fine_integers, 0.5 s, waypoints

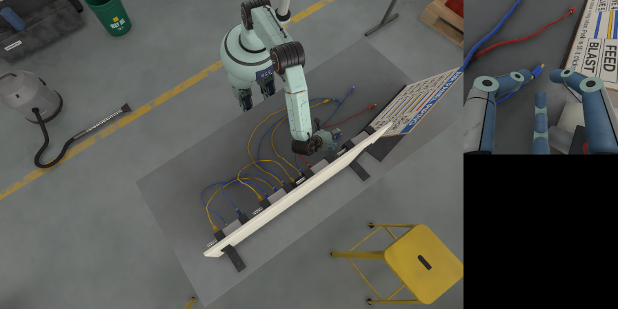R 593 14 892, 3 81 -58, 89 24 39, 30, tips 0 -23 147, 19 11 147, -20 12 146. Base. Camera 835 -601 2083, -35 14 -93, 55 83 -8
59282,1402,89170,-12956,-20854,-10947,2976,0,-2327,14653,1947,1115,14668,-1970,1176,14631,0,0,0

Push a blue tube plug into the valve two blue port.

59494,4194,86198,-13828,-20608,-11228,2289,0,-1727,14653,1447,814,14668,-1570,876,14631,0,-21,0
